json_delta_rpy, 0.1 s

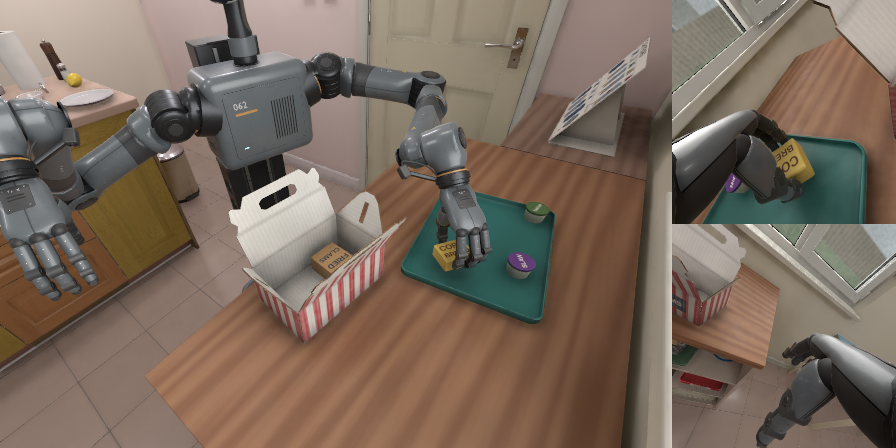R 387 -467 183, 0 0 -100, 100 0 0, 96, tips 17 -13 122, 29 106 123, 6 107 125, -18 107 121. L 672 127 56, 8 -3 -100, -94 33 -9, 50, tips 17 -11 124, 26 -77 125, 6 -77 124, -15 -78 121. Base. Camera 925 -314 539, -64 41 -65, 57 82 -5

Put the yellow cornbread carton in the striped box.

{"left": {"position": {"x": -2.3, "y": -6.3, "z": 19.6}, "rotation": {"roll": 0.0, "pitch": 0.0, "yaw": -1.4}, "grip": 0.37}}
